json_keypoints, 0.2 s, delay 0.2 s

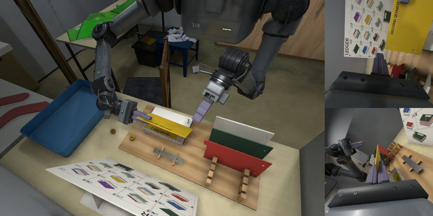R 514 -115 170, 1 100 -4, 69 -3 -72, 6. L 495 78 259, 72 -25 -65, -67 0 -74, 0. Base. Camera 817 141 704, -55 -33 -77, -43 90 -7
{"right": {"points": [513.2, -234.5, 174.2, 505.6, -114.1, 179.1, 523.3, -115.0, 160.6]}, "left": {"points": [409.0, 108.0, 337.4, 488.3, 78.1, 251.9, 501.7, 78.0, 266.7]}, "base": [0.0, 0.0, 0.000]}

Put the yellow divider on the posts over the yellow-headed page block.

{"right": {"points": [491.1, -246.7, 150.5, 487.2, -126.4, 152.7, 496.1, -127.4, 134.8]}, "left": {"points": [409.2, 108.2, 337.5, 488.5, 78.3, 252.0, 502.0, 78.3, 266.9]}}
